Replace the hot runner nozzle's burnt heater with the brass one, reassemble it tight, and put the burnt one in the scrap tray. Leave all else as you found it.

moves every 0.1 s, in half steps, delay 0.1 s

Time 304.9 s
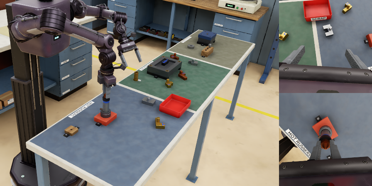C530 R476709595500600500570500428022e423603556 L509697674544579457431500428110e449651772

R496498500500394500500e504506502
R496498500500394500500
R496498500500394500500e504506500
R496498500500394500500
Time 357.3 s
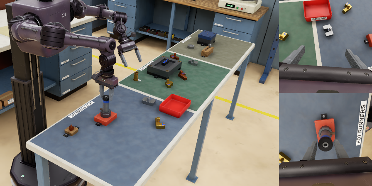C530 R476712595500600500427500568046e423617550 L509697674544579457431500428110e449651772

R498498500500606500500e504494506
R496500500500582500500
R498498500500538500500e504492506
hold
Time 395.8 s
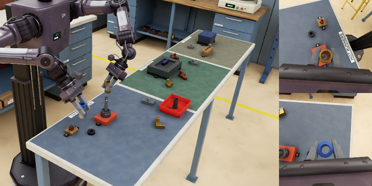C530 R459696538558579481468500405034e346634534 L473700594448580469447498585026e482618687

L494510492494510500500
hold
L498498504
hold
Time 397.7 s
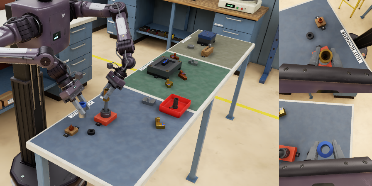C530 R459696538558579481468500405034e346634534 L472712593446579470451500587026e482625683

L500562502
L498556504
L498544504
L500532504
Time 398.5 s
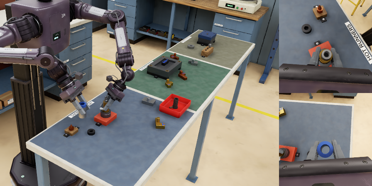C530 R459696538558579481468500405034e346634534 L472727593446579470451500587026e481634679

hold
hold
L498498504
hold
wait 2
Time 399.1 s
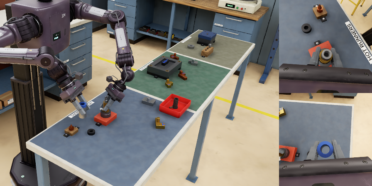C530 R459696538558579481468500405034e346634534 L472727593447579470451500587026e481634680

hold
hold
hold
hold
L498498504500500500524
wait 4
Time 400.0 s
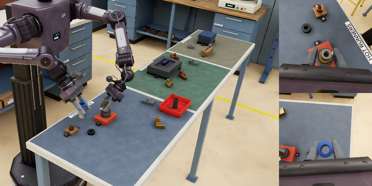C530 R459696538558579481468500405034e346634534 L472727593447579470451500587050e481634680

hold
R500496506 L500494502
R506496524 L506476506
R513496544 L514454512
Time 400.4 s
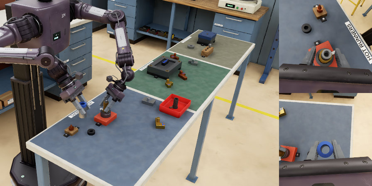C530 R460696540558579481468501405034e347634533 L473725593447579470451500587050e481632680

R523494566 L524428518
R531492584 L530412524500496500500
R533492595 L533414539500486500500
R533492597500502500500e618458492 L533428555500472500500
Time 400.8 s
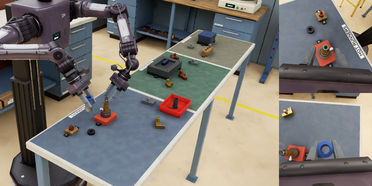C530 R466695556558579481468500405034e364628529 L479708598449579467447500585050e484622689

R533492597e630454504 L533450567498458500500
R533492597 L531468576498448502500
R533496599 L529480580500444502500
R533498595500502500500 L529484578500444500500
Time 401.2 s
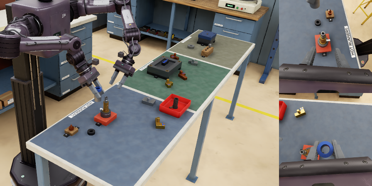C530 R474694577558579480467500405034e392619532 L487700614464579450419501559050e486621718

R529504586 L527486578500446500500
R525512574e601486556 L527486578500446500500
R515518550 L529486578500444500500
R508518528 L529486580500444500500
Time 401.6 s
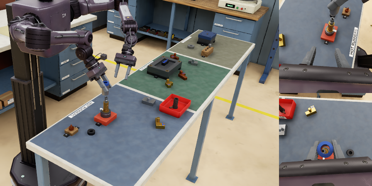C530 R480697592558579479466500406034e413616543 L494697631488579439402501521050e479623743

R500510510 L527488580500444500500
L529488578500444500500
L529488580500444500500
L529488582502444500500
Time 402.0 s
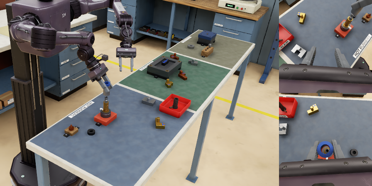C530 R480699594558579480467500406034e415616544 L501695649514578440403501478050e466626761

R498498500 L529490584502444500500
L529494584500446500500
L525500578500450500500
L521506568500456500500
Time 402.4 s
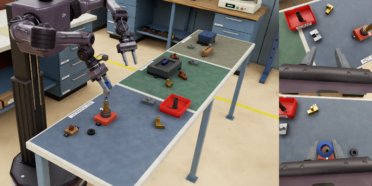C530 R481699594558579480467500406034e415616544 L507694667537579451420500440050e454629771

L513514546500468500500
L506518526500482500500
L502512510502492500500
hold
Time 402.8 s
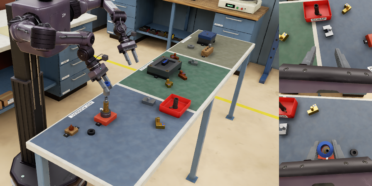C530 R481699594558579479467500406034e415616544 L510697675545579457431500428050e451631773

hold
hold
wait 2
R496498498 L496498498
R496498496 L496496496
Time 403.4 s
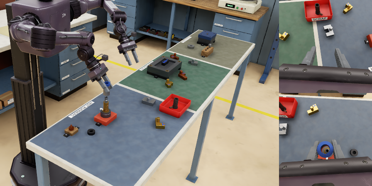C530 R481699594558579479467500406034e415617544 L510697675545579458431500428050e451630773

R496498496
L496498498
hold
hold
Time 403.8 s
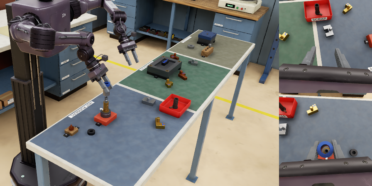C530 R480699593558579480467500406034e415617543 L510697674545579458431501428050e452630773

R496514500
R496532500
R498542498
R498542498
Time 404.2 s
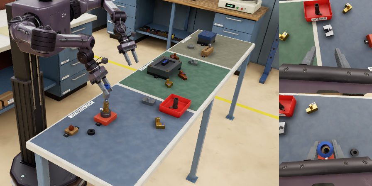C530 R480705593558579479466500406034e416620544 L510697674545579458431500428050e452630773

R496534500
R494526500
R496522500
R496524500
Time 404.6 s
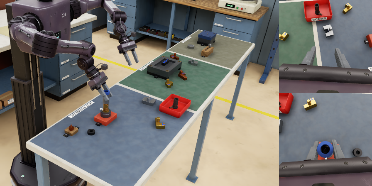C530 R480712593558579479467500406034e417624543 L510697674545579458431500428050e452630773

R496530500
R498532500e510512504
R498530500
R498526500
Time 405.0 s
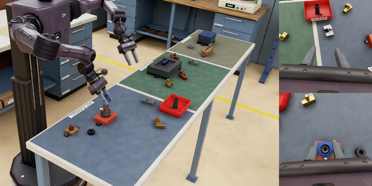C530 R480719593558579479467500406034e418627544 L510697674545579458431500428050e452631773

R496522500
R496518500
hold
R496500500
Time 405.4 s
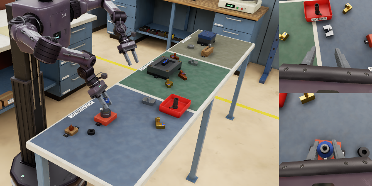C530 R480723593558579479467500406034e418629544 L510697674545579458431500428050e452631773

hold
hold
R496500500500500500522
hold
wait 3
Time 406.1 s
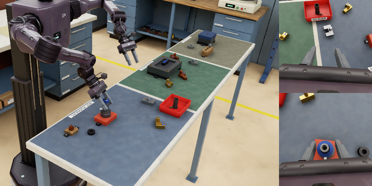C530 R480723593558579479467500406056e418630544 L510697674545579458431500428050e452631773

hold
R494488500
R486468504
R474442508
R462420511
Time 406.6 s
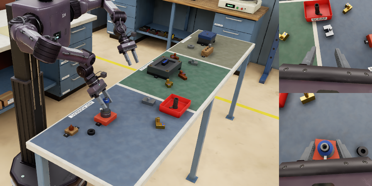C530 R478718594558579479467500406056e417627544 L510697674545579458431500428050e452631773

R460420499498494508500
R462442475498480520500
R469470458498466528500e407474451
R475490446498460532500
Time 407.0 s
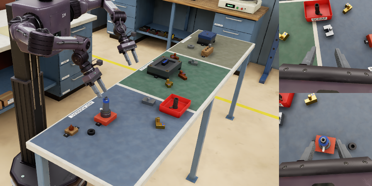C530 R471704592552584484477496403056e404619537 L510697675545579458431500428050e452630773

R479502442497458534500
R481506444497458536500
R481510444497458536500
R481518442497458534500
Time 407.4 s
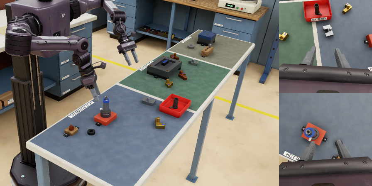C530 R466705579531595496510493401056e393619533 L509697674545579458431501428050e452630773

R479536442497458534500
R479556442498460532500
R483574452498466528500
R489586466498478518500e546520515
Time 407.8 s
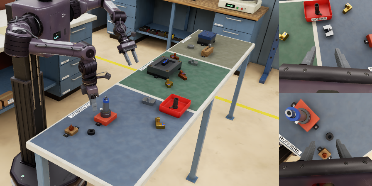C530 R462714566507600501540498409056e397622534 L509697674545579458431501428050e452630773

R492578482498488510500
R494556494498494504500
R496534500
hold
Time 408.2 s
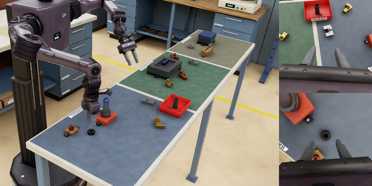C530 R461730563499600500548500412056e402626535 L510697674545579458431501428050e452631773

hold
hold
hold
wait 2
R500500500
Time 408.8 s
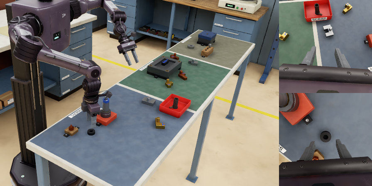C530 R461731563500600500548500412056e402626535 L510697674545579458431501428050e452631773

hold
hold
hold
R496518500
R496540500
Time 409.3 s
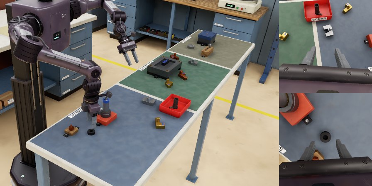C530 R462731563500600500548500412056e403626535 L509697674545579458431501428050e452631773

R496550500
R498548500
R498538500
R498526500
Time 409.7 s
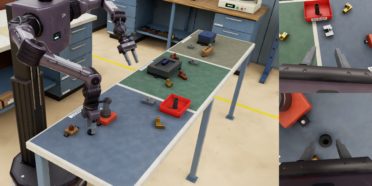C530 R461742563499600500548500412056e406631536 L510697674545579458431501428050e452631773

hold
R498502500
hold
hold
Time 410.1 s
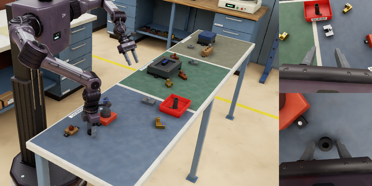C530 R461744563500600500548500412056e406632537 L510697674545579458431501428050e452631773

R498498500500500500460
R498498500500500500460
R498498500500500500460
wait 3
R498498500500500498460
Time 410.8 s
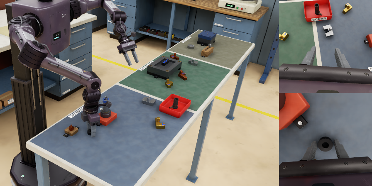C530 R461744563500600500548500412037e406632537 L510697674545579458431501428050e452631773

R498498500500500498490
R498496500500500500490
R498480502500500500490
R500460502
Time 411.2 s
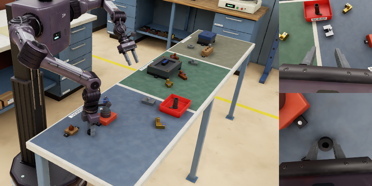C530 R461743563500600500548500412037e405632536 L510697674545579458431501428050e452631773

R498442502
R498430502500496500500
R500418506500490500500e492460500
R506410516500480502500e502454506
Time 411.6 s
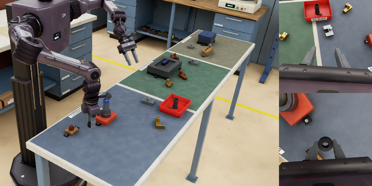C530 R462728564501600500551500414037e402625535 L509697674545579458431501428050e452630773

R512412526500466502500e510458510
R515420536500452500500e518458516
R517436542500444500500e526464520
R517452546500440500500e532472522
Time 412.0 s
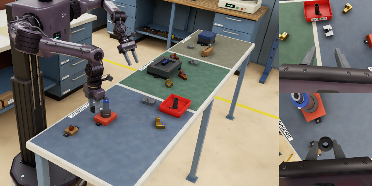C530 R465711571500600500577500436037e404615538 L510697674545579458431501428050e452631773

R519466546500440500500
R519474544500440500500
R519480544500440500500
R519484546500438500500
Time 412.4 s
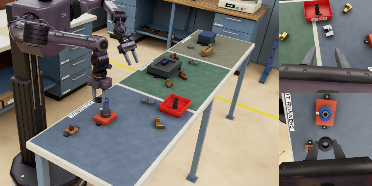C530 R470705581500600500597500477037e411611543 L510697674545579458431501428050e452630773

R517486546502438500500
R519488546502440498500
R517494542500444498500
R513502536500450500500e532488532
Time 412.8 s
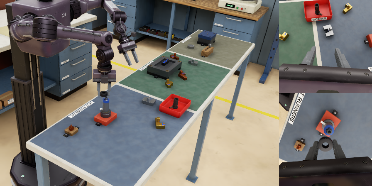C530 R474703591500600500597500523037e418608549 L510697674545579458431501428050e452630773

R510510524500466500500
R504514514500480500500
R500510506
hold
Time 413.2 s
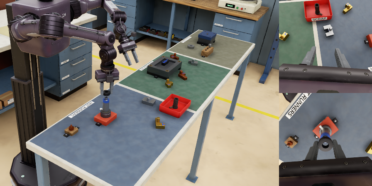C530 R476706595500600500592500540037e422608553 L510697674545579458431500428050e452630773

hold
hold
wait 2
R496500498
hold
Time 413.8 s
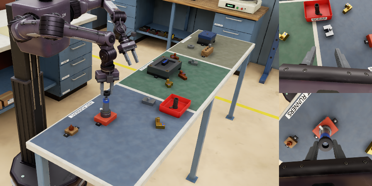C530 R476706595500600500592500540037e422608553 L510697674545579458431500428050e452630773

R496498498500498500500
R496498498
hold
hold
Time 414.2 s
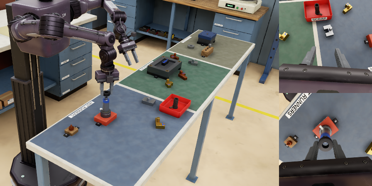C530 R476706595500600500591500541037e422608553 L510697674545579458431500428050e452630773

R496508498
R496516498
R498516500
R498512500
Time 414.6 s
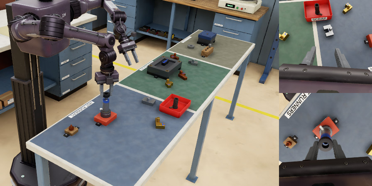C530 R476709595500600500591500541037e422609553 L510697674545579458431500428050e452630773

R496512500
R496510500
R496510500
R496510498
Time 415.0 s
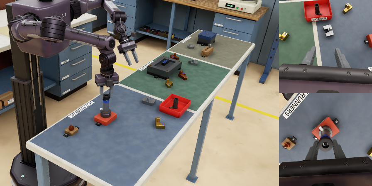C530 R476711595500600500591500541037e423610553 L510697674545579458431500428050e452630773

R496506498
R496502500
hold
hold
R496502500500544500500
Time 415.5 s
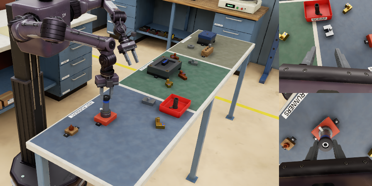C530 R476712595500600500591500541037e423611553 L510697674545579458431500428050e452630773

R496502500500588500500
R496502500500604500500
R496502500500606500500
R496502500500606500500e500520494
